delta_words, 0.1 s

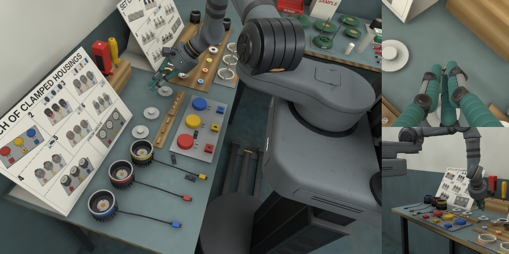R -79 665 721, -64 76 -13, -74 -57 34, 11. Base. Camera 1521, 8 78 62, 99 -10 0

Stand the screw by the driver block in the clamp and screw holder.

R right 15 up 1 tipnear 11 cw 15 tipright 3 close 3 B500500500
